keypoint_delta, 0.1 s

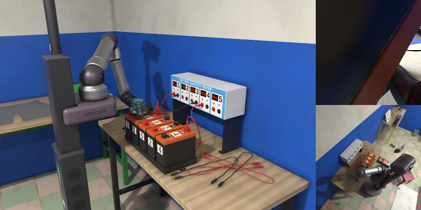R -122 480 1297, -15 6 -99, 99 0 -15, 0, tips 13 37 105, 19 56 108, 6 45 62, -10 43 56, -22 42 51. Base. Camera 1502, -1 32 95, 100 2 0

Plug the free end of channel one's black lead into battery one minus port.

R502501502496497501504497500t501502499i501497499r500500499l501499500 B500500500
